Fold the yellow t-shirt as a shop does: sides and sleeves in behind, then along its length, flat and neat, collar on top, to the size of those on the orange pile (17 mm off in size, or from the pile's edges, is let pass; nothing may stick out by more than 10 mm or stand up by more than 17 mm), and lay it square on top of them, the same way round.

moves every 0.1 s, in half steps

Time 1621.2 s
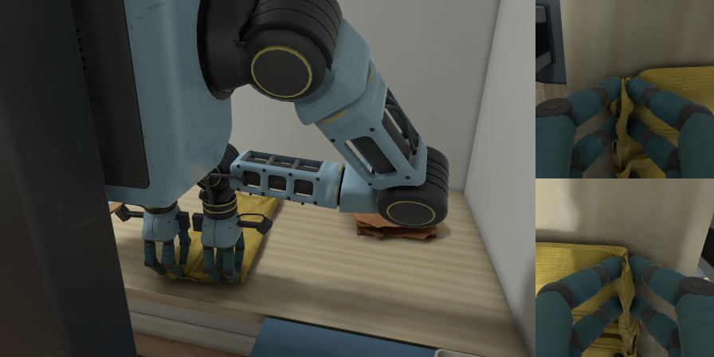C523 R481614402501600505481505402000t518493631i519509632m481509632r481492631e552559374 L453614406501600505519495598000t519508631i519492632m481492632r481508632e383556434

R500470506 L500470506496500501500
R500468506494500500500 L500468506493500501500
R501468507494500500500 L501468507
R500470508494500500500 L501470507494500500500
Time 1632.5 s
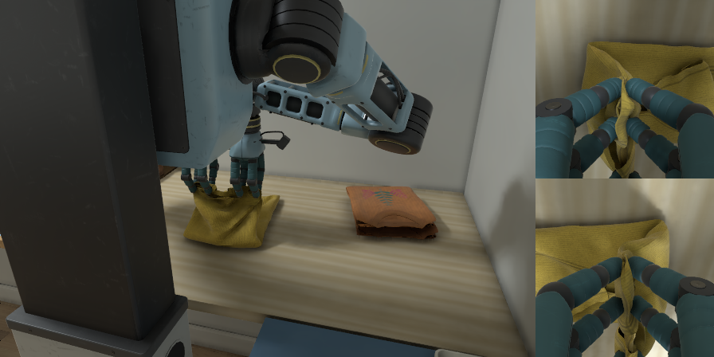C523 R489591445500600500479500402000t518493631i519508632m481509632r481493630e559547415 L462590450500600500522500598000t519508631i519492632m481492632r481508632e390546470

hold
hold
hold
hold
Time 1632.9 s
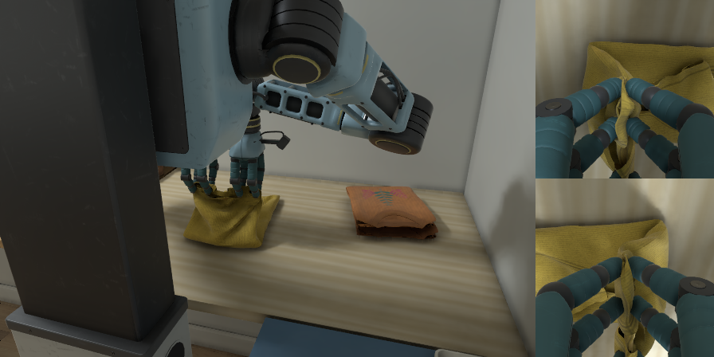C523 R489591445500600500479500402000t518493631i519508632m481509632r481493630e559547415 L462590450500600501522500598000t519508631i519492632m481492632r481508632e390546470

hold
hold
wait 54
R501498504500498500500 L499498504500496500500
R501496510500496500500 L500498511500494500500
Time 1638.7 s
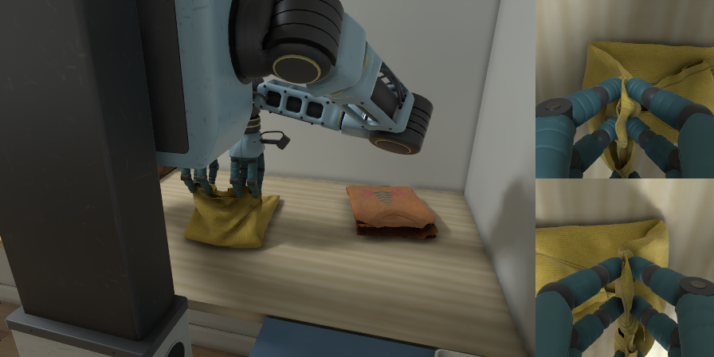C523 R489591445500600500479500402000t518493631i519508632m481509632r481493630e559547415 L462590450500600500521500598000t519508631i519492632m481492632r481508632e390546470

R504496516 L503498517
R503496517 L503498520499498499500
R503498520 L504498521
R503498523 L504498524
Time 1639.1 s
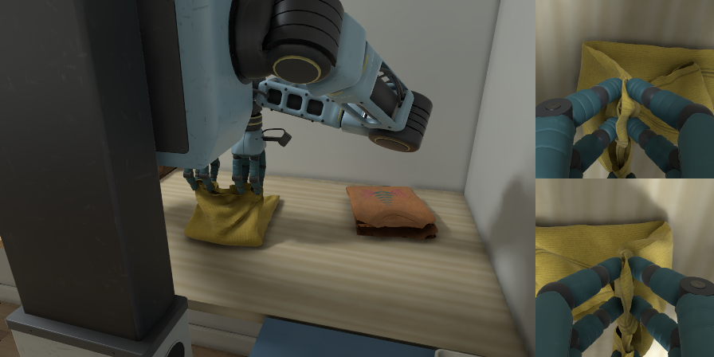C523 R490590448500600500481500402000t518493631i519508632m481509632r481493630e559546416 L463590454500600500519500598000t519508631i519492632m481492632r481508632e389545471

R504498524 L504498527499502501500
R505498528499502501500 L505498531
R505498531 L507498533497502500500
R507498535497502500500 L507498535497502500500
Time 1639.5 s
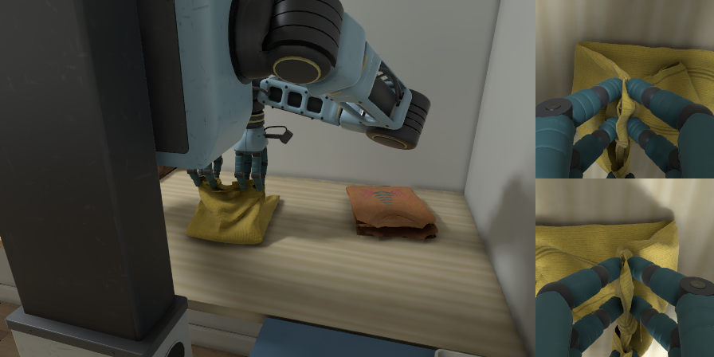C523 R491590453499600499480499402000t518493631i519508632m481509632r481493630e558545418 L464590459499600499520501598000t519508631i519492632m481492632r481508632e389544471

R508498537497502500500 L507498538497502500500
R508498540497502500500 L507498541
R508502543497504500500 L509500544497502500500
R509504544496504501500 L509504547497504500500
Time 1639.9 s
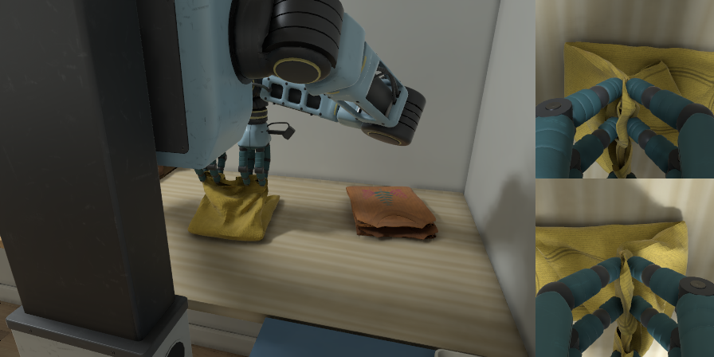C523 R492590459499600497479497402000t518493631i519509632m481509632r481493630e556544421 L465590465499600497521503598000t519508631i519492632m481492632r481508632e390542472

R509512544496502501500 L509512547496504501500
R509516544496502501500 L509518547494502500500
R508522543496502501500 L508522545494502500500
R509524541496502501500 L508524543496500501500
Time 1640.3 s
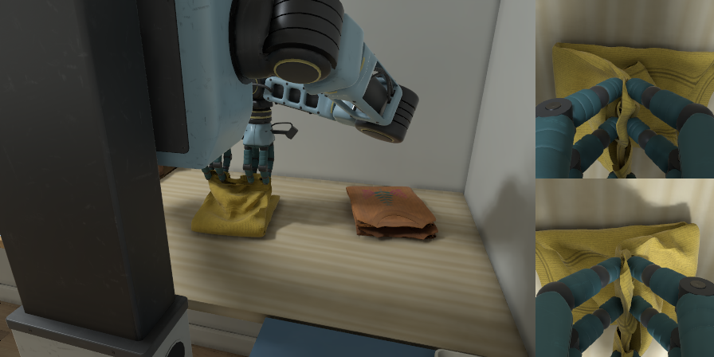C523 R494593468498600493478493403000t518493631i519509632m481509632r481493630e554544423 L467593474498600493522507597000t519508631i519492632m481492632r481508632e392542473

R508526537 L508526537
R507528533497500500500 L507528533497500500500
R505530528 L505530528
R505530526 L504530524
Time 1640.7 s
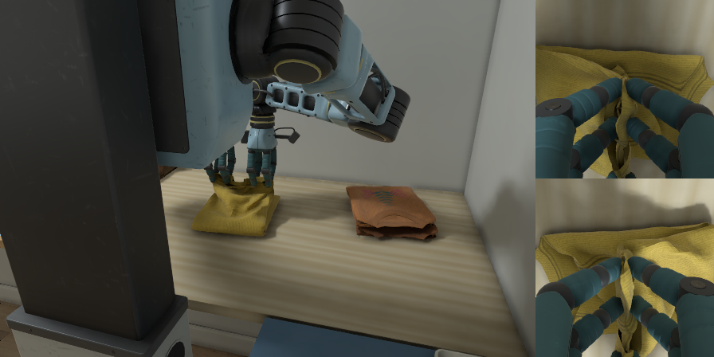C523 R496598474498600490477490403000t518493631i519509632m481509632r481493630e551544425 L469598481498600491523510597000t519508631i519492632m481491632r481507632e395542473

R504530521500500500500 L503530520500500500500
R503528517 L503530517
R504526513 L503526514
R504524510 L503524511
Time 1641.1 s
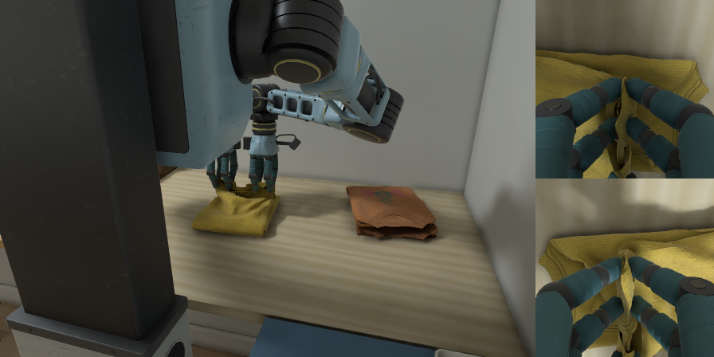C523 R497603478498599490478490403000t518493631i519509632m481509632r481493630e549545426 L470603484498599490523510597000t519508631i519492632m481491632r481507632e396543473

R501522507 L501520507
R500520506503500500500 L500520506
R501518504 L501518504503500500500
R501514504 L501516504
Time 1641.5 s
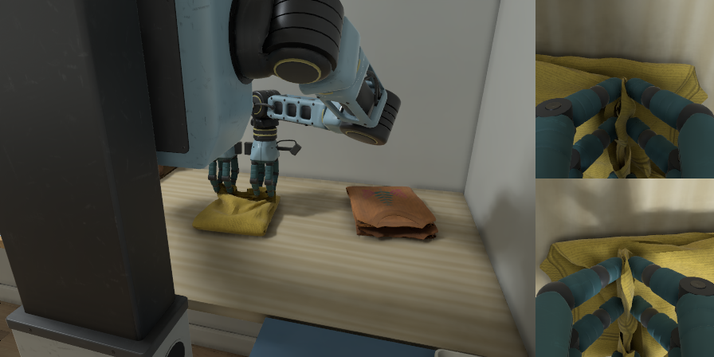C523 R497607480498600491478490403000t518493631i519509632m481509632r481493630e548546427 L470607486498600490523510597000t519508631i519492632m481491632r481507632e397544472

R501510501503500500500
hold
L499500499
hold
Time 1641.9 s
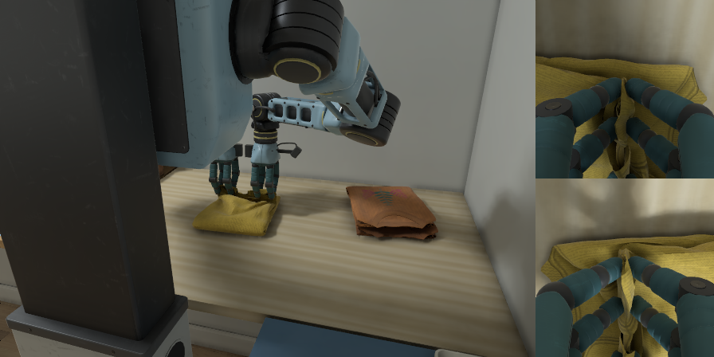C523 R497608480498600492478491403000t518493631i519509632m481509632r481493630e548547426 L470608486498600491523509597000t519508631i519492632m481492632r481507632e398545472

hold
hold
hold
R500496497
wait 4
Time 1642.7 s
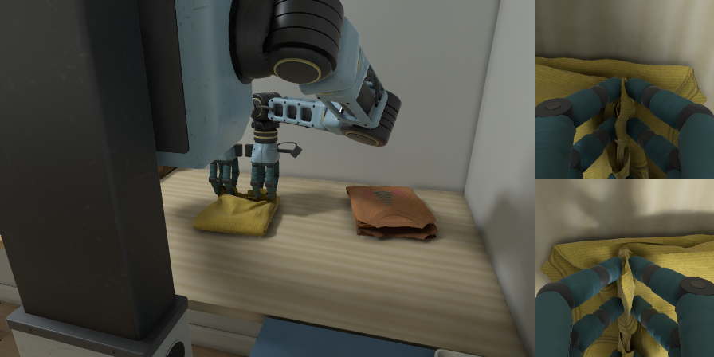C523 R497608480498600492478491403000t518493631i519509632m481509632r481493630e548547426 L470608486498600491523509597000t519508631i519492632m481492632r481507632e398545472

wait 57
R500500497513500496500 L499500499516500496500
R501500499526500495500 L497500500526500495500
R503500500520500495500 L499500501
R501498504504500499500 L500498503504500499500
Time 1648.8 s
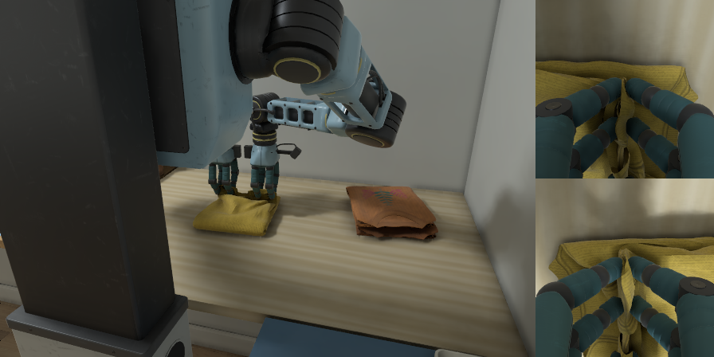C523 R497608480500600500478500403000t518493631i519509632m481509632r481493630e550547424 L470608487500600500523500597000t519508631i519492632m481492632r481508632e395545472

R501500510490500501500 L503500509490500501500
R501502513487500504500 L501502513486500503500
R503502514 L503502514
R503502511 L501502513
